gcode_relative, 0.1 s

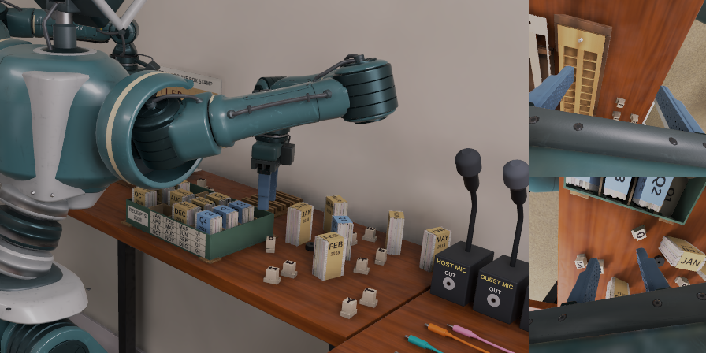R 346 -190 926, -1 1 -100, 88 47 0, 49. L 381 309 986, -1 1 -100, -100 0 1, 110. Base. Camera -620 -1021 1377, 72 63 -30, 67 -74 5

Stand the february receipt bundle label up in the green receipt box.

T1 G91 G1 X5.7 Y-26.5 Z-3.6 A0.1 B0.3 C9.1 S49.1
